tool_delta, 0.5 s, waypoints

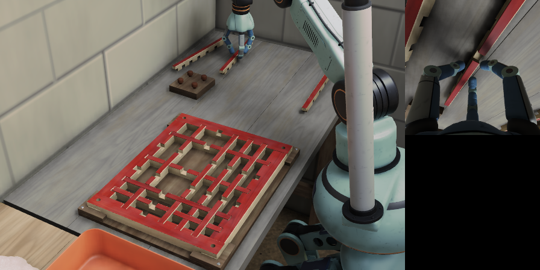R 128 862 1731, 0 100 0, 90 0 -43, 34, tips 0 -25 146, 21 13 147, -21 12 147. Base. Camera 889, 0 58 82, 100 0 0

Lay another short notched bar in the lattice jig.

R500500504500500500486t500511501i490494500m510494500 B500500500
